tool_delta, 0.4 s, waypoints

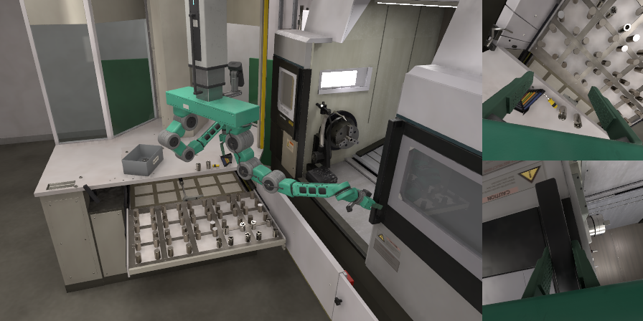R 670 937 1426, 85 47 25, -28 0 96, 32. L -81 1044 2296, 13 99 -1, -72 9 -69, 104. Base. Camera 1497, 0 44 90, 100 0 0

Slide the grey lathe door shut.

R500559499500500500468 L499500500500500500500 B500500499
